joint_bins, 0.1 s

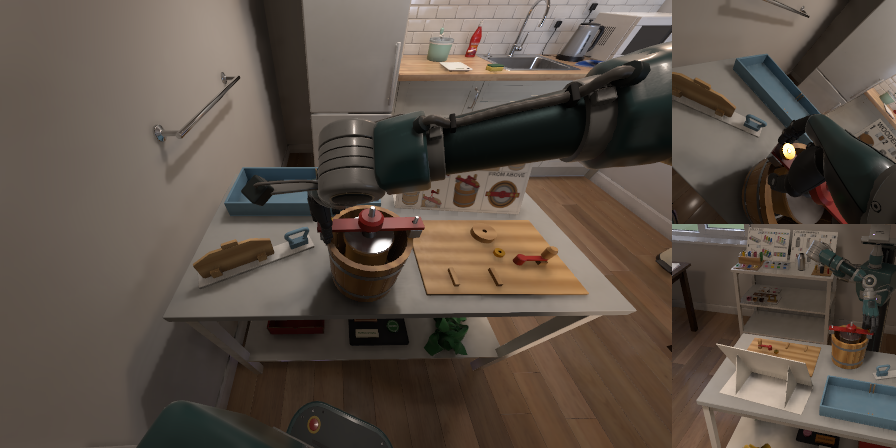R joints 127 13 -106 118 82 -55 78, 401 154 217, -1 0 -100, 82 57 -1, 50, tips 15 15 125, 24 77 126, 8 84 126, -10 40 66, -22 40 59. Torso joints 600. Base. Camera 128 28 542, 64 23 -73, 34 -94 0

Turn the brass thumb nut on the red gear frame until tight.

127 131 127 126 129 129 123 125 128 128 128 128 128 128 128 128 128 128 128 128 128 128 128 128 128 128 128
